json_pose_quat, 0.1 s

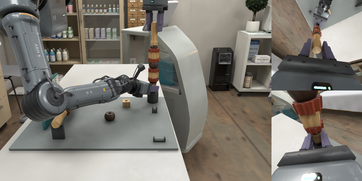R 476 34 80, 67 67 -31, 71 -71 0, 29. L 475 34 349, 0 0 -100, -80 60 0, 39. Camera 384 -1022 476, 1 93 -36, 100 -1 0
{"right": {"position": [0.476, 0.034, 0.080], "rotation": [0.224, -0.747, -0.309, -0.544], "gripper": 0.029}, "left": {"position": [0.475, 0.034, 0.349], "rotation": [0.002, -0.449, 0.894, 0.001], "gripper": 0.039}}

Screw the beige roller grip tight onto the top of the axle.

{"right": {"rotation": [0.224, -0.747, -0.310, -0.544], "gripper": 0.000}, "left": {"rotation": [0.001, -0.642, 0.767, 0.001]}}
